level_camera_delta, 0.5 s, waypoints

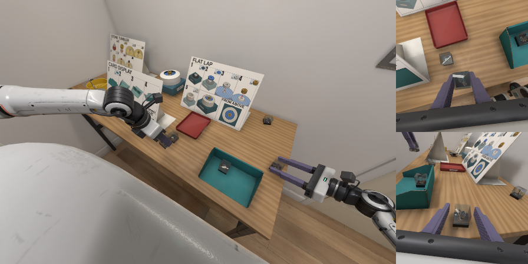R 342 522 268, -62 39 68, 74 0 67, 64. L -140 445 342, 22 94 25, 75 0 -66, 39. Base. Head 29 49. Camera 1357, 0 75 66, 100 0 0

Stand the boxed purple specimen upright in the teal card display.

R506489495449500455500 L500500500500500500490 B500500500
